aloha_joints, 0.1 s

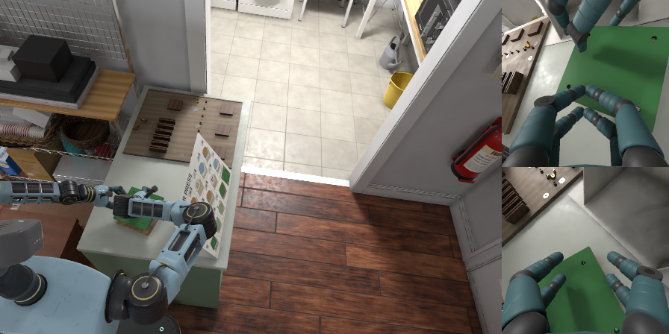R joints 74 24 -105 99 -144 82 43, 517 -93 919, 54 -23 -81, -64 -74 -22, 60, tips 19 -38 131, 19 38 131, -19 39 131, -19 -38 131. L joints 79 37 -117 92 -102 10 -122, 522 36 900, 35 -63 -69, -92 -10 -37, 0, tips 18 6 130, 19 -7 130, -19 -8 131, -19 4 128. Torso joints 797. Base. Camera -93 -418 2142, 56 -3 -83, 8 -99 9
[1.371, 0.647, -2.048, 1.606, -1.774, 0.179, -2.126, 0.00, 0.018, 0.006, 0.130, 0.019, -0.007, 0.130, -0.019, -0.008, 0.131, -0.019, 0.004, 0.128, 1.290, 0.411, -1.839, 1.722, -2.514, 1.435, 0.751, 0.54, 0.019, -0.038, 0.131, 0.019, 0.038, 0.131, -0.019, 0.039, 0.131, -0.019, -0.038, 0.131, 0.797, 0.000, 0.000, 0.000]

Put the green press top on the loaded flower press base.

[1.373, 0.644, -2.037, 1.613, -1.811, 0.209, -2.089, 0.00, 0.018, 0.004, 0.129, 0.019, -0.003, 0.129, -0.019, -0.005, 0.129, -0.019, 0.004, 0.129, 1.284, 0.419, -1.836, 1.721, -2.515, 1.416, 0.752, 0.54, 0.019, -0.038, 0.131, 0.019, 0.038, 0.131, -0.019, 0.032, 0.131, -0.019, -0.038, 0.131, 0.797, 0.000, 0.000, 0.000]
